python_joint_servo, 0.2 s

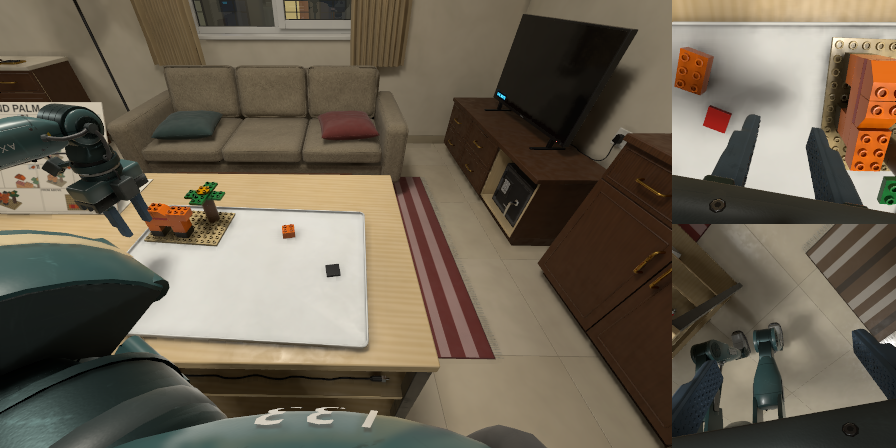R joints -21 134 29 112 -51 77 -143, 391 -279 273, 0 0 -100, 0 -100 0, 110. L joints 76 109 -82 93 -86 84 -91, 254 629 120, 0 0 -100, 97 25 0, 40. Torso joints 358. Base. Head 31 41. Camera 101 43 495, 65 39 -66, 51 -86 0
right.servo_j([-0.364, 2.347, 0.514, 1.951, -0.887, 1.342, -2.498])
right.gripper.move(0.110)
left.servo_j([1.318, 1.900, -1.429, 1.625, -1.495, 1.466, -1.589])
left.gripper.move(0.040)
torso.move(0.358)
base.move(0.000, 0.000, 0.000)
head.move(0.541, 0.717)

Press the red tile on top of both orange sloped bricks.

right.servo_j([-0.365, 2.348, 0.514, 1.950, -0.887, 1.342, -2.498])
left.servo_j([1.284, 2.041, -1.528, 1.872, -1.507, 1.334, -1.611])
head.move(0.539, 0.717)
